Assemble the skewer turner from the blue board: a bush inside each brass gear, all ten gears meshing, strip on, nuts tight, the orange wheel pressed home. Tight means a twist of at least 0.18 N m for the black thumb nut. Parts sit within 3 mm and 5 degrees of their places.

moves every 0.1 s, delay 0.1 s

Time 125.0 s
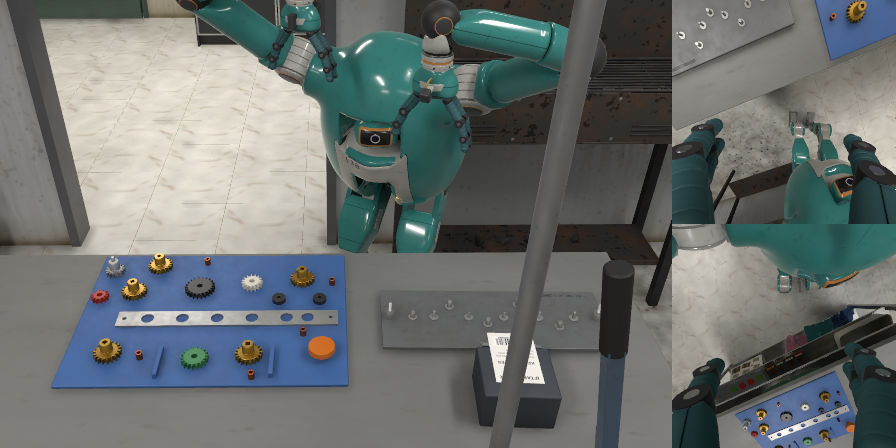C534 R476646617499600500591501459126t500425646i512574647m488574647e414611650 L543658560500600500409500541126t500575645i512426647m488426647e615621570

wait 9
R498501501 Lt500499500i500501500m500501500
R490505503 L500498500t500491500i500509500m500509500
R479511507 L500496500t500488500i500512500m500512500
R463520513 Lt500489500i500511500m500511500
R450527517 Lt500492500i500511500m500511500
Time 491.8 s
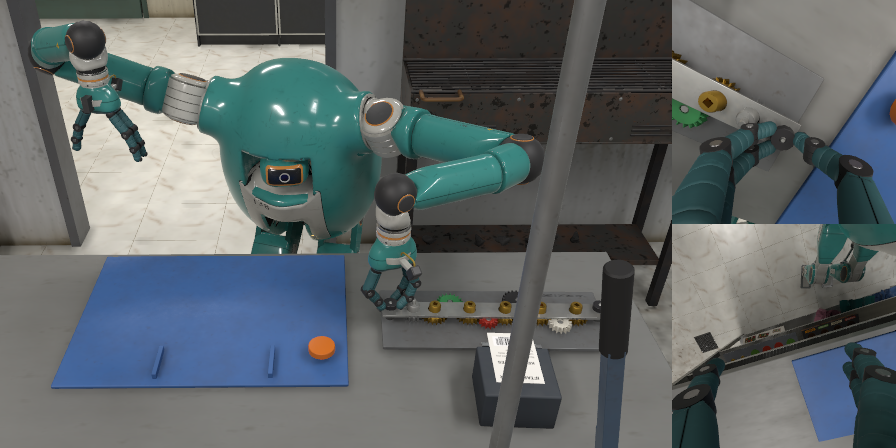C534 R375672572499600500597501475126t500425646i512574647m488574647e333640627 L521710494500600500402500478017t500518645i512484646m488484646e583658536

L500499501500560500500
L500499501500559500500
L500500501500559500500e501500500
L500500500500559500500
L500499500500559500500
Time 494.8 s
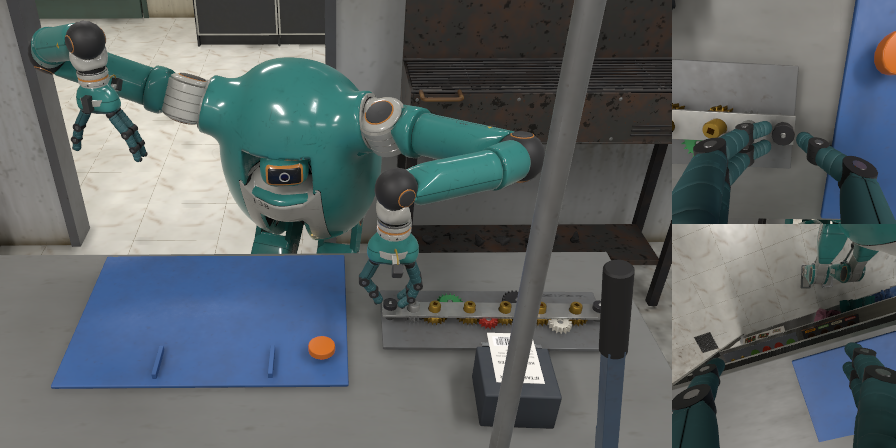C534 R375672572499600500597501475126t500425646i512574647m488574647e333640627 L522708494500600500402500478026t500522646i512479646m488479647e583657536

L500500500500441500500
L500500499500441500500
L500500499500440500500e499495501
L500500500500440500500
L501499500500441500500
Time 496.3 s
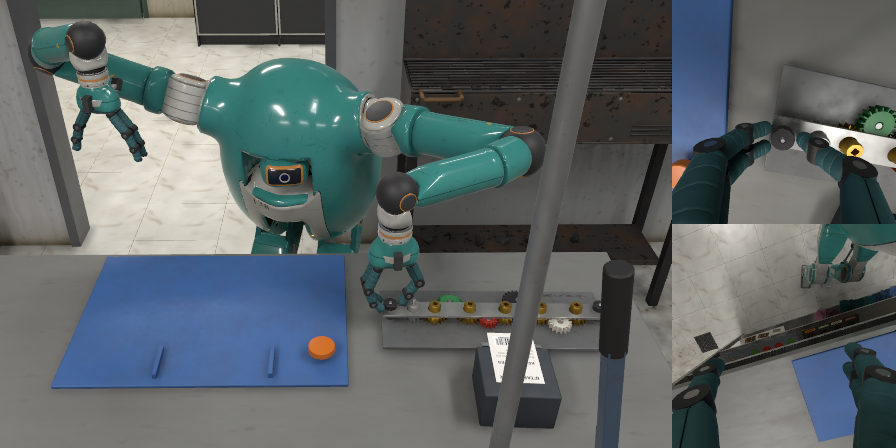C534 R375672572499600500597501475126t500425646i512574647m488574647e333641627 L522710494500600500597500523026t500522646i512479646m488479647e583655537

hold
hold
L500500500500504500500t500496500i500504500m500505500
L500500500500512500500t500495500i500505500
L500500500500530500500t500495500m500506500
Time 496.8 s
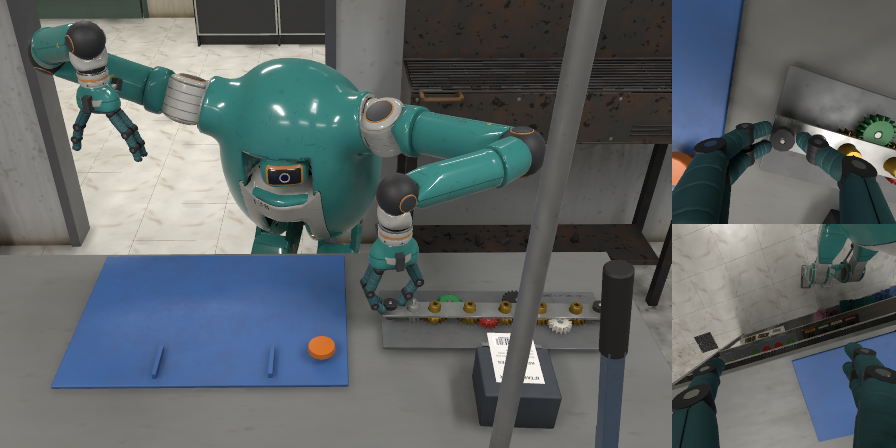C534 R375672572499600500597501475126t500425646i512574647m488574647e333641627 L522710494500600500598500518021t500520646i512481647m488481647e583655537

L500500499500548500500t500499500i500505500m500506500
L500500499500557500500t500498499i500501500m500502499
L500500500500559500500t500494498i500503499m500503498e500500500
L500500500500560500500t500490497i500504498m500505498
L500500500500559500500t500490497i500505498m500506498
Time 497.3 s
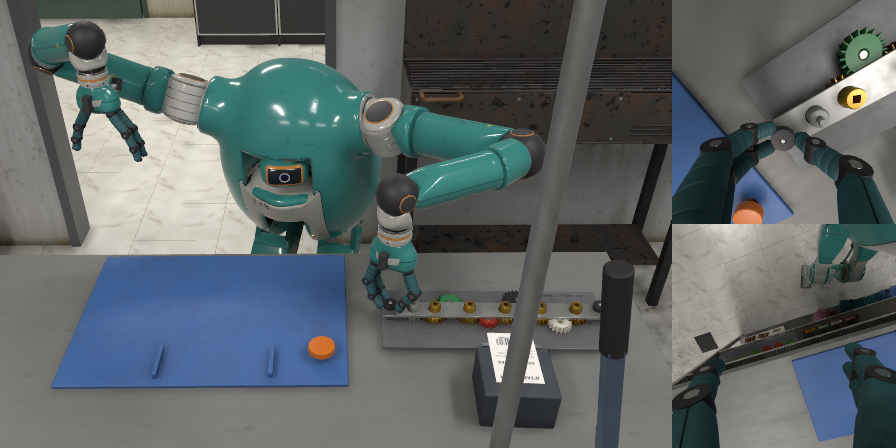C534 R375672572499600500597501475126t500425646i512574647m488574647e333640627 L522710494500600500568500427017t500518646i512484647m488484647e583656537

L499500500500560500500i500506498m500507498
L499499500500559500500
L499499501500559500500e499498500
L499500501500559500500
L500499501500560500500
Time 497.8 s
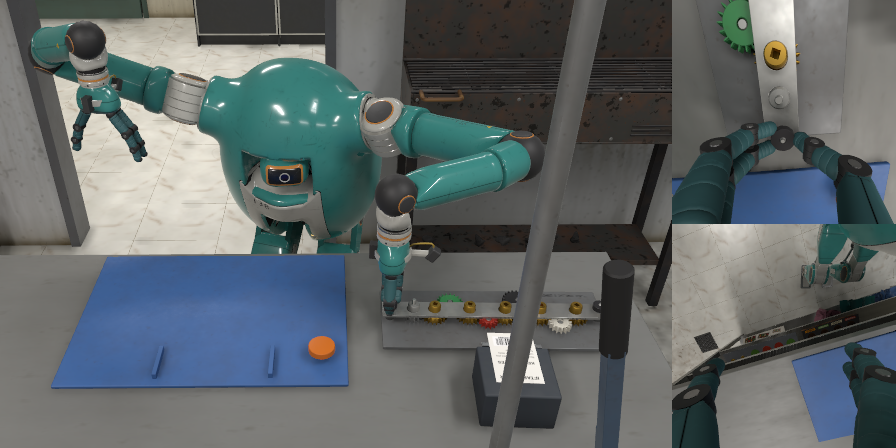C534 R375672572499600500597501475126t500425646i512574647m488574647e333640627 L522711494500600500465501406017t500518646i512484646m488484647e583657536

L500499501500560501500
L500500501500560501500
L500499501500559500500
L500499501500560500500
L500500501500559500500i500504499m500505499e500500501
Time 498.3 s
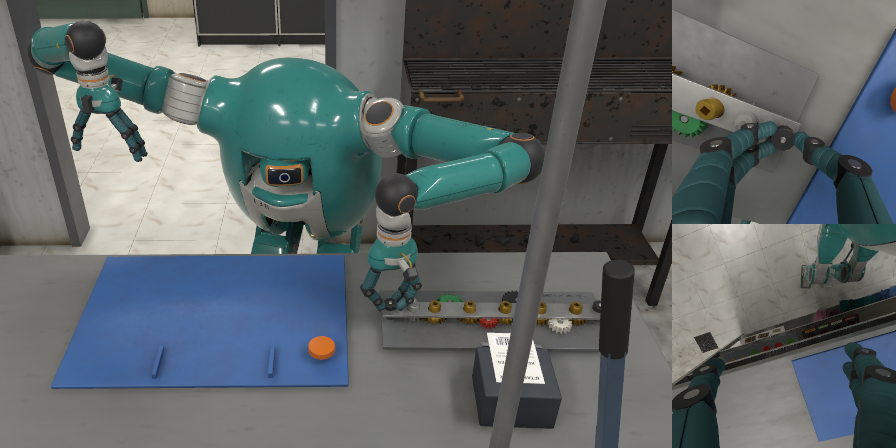C534 R375672572499600500597501475126t500425646i512574647m488574647e333640627 L521711494500600501401500489017t500518646i512484646m488484647e583658536

L500500501500559500500i500505498m500506498
L500499501500560500500t500490496
L501500501500559500500i500506498
L501500501500559500500e501500500
L501499500500559500500
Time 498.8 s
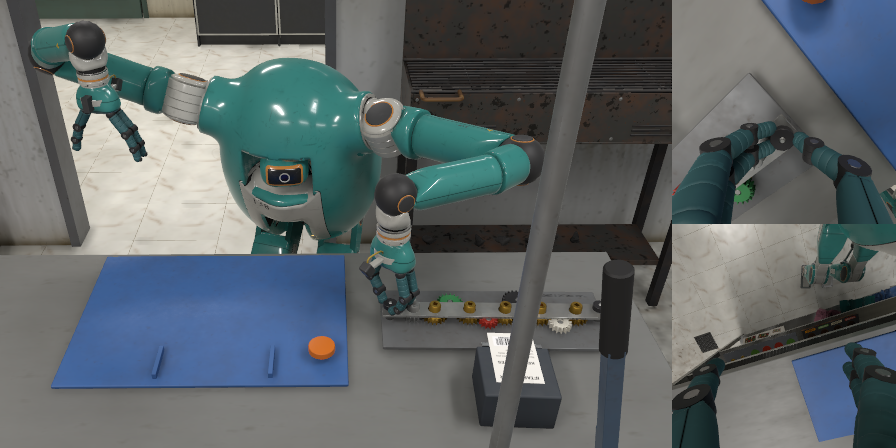C534 R375672572499600500597501475126t500425646i512574647m488574647e333640627 L522711494500600500445500584016t500517645i512484646m488484647e583659536

L501499500500559500500
L501499500500559500500
L500499500500559500500e502499500
L500499500500559500500
L500499500500556500500
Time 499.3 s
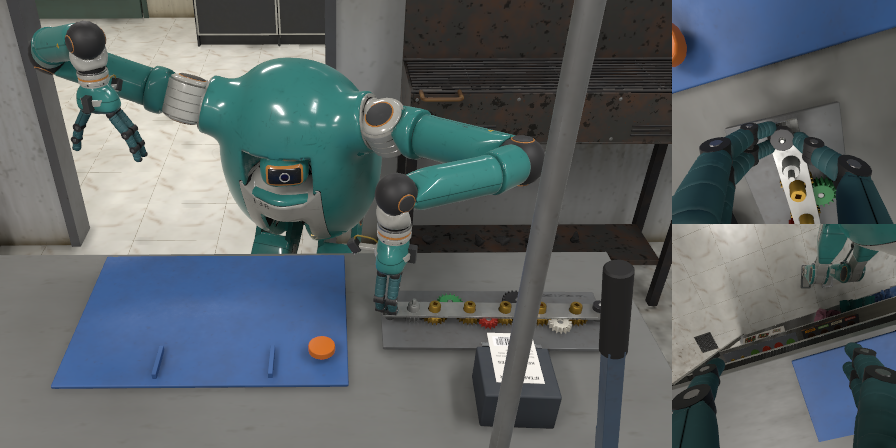C534 R375672572499600500597501475126t500425646i512574647m488574647e333640627 L522711494500600500550500587016t500517645i512484646m488483647e583659536

L500499500500535500500
L500499500500513500500t500493497i500505498
Lt500494498i500504499m500505498
hold
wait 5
L499498500500496500500t500497499i500502499m500503499
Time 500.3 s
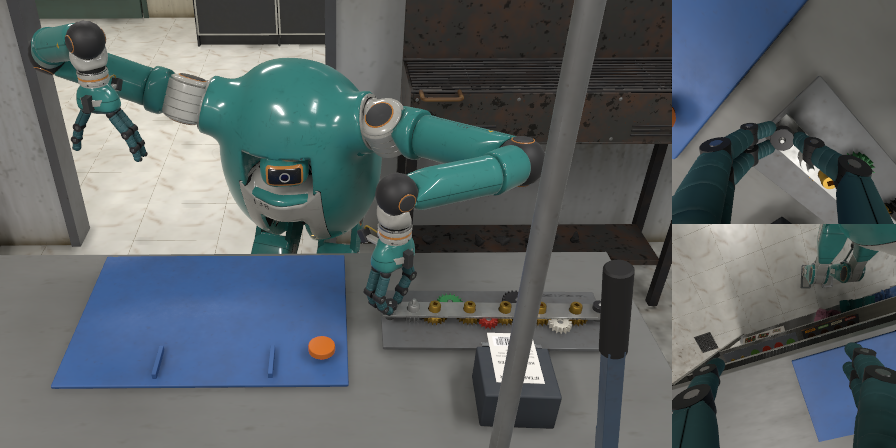C534 R375672572499600500597501475126t500425646i512574647m488574647e333640627 L522711494500600500574500567017t500518646i512483647m488483647e584660536

L499497500500489500500t500499500i500500501m500501500
L499495500500471500500t500501500i500498500m500498500
L500492501500452500500t500503500i500497500m500497500
L500494501500443500500t500503499i500496499m500496499e500495500
L500497500500441500500m500496500e500495500
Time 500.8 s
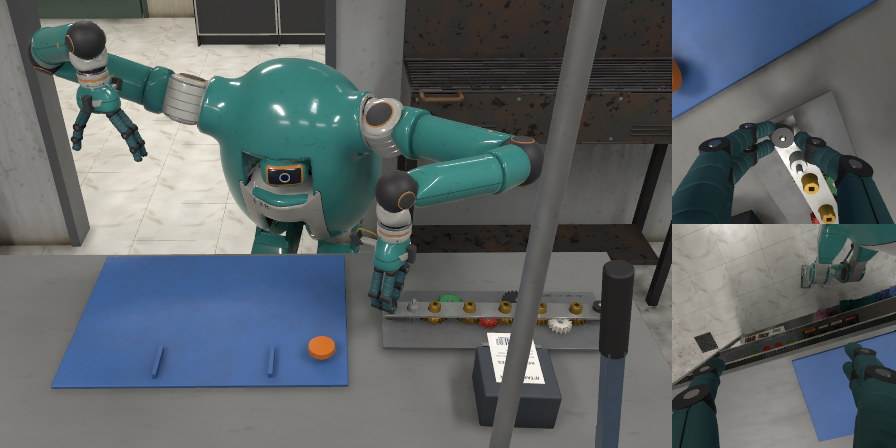C534 R375672572499600500597501475126t500425646i512574647m488574647e333640627 L522708494500600500530500595022t500520646i512481647m488481647e583659536

L499499500500441500500
L499500500500442500500t500501500m500499500
L500500500500441500500
L500500500500441500500
Re500501500 L500500500500441500500e500495501
